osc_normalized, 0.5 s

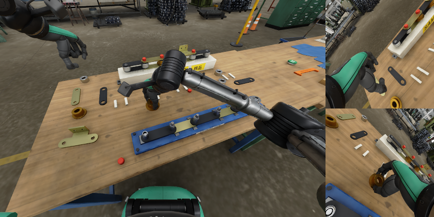R 459 43 70, 1 0 -100, 89 46 1, 34, tips 16 22 124, 24 71 125, 6 71 125, -10 42 56, -22 42 51. L 549 305 184, 1 1 -100, -100 0 -1, 29, tips 16 -16 107, 16 -77 107, 6 -43 74, -10 -40 66, -21 -39 60. Base. Head 0 40. Camera 162 1 391, 64 0 -77, 0 -100 0

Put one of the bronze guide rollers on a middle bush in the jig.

[-0.066, -0.674, 0.120, -0.009, -0.001, 0.430, 0.59, 0.000, 0.000, 0.000, 0.000, 0.000, 0.000, 0.000, 0.000, 0.000, 0.000, 0.000, 0.000, 0.000, 0.000, 0.000, 0.000, 0.000, 0.000, 0.000, 0.000, 0.000, 0.39, 0.000, 0.000, 0.000, 0.000, 0.000, 0.000, 0.000, 0.000, 0.000, 0.000, 0.000, 0.000, 0.000, 0.000, 0.000, 0.000, 0.000, 0.000, 0.000, 0.000]
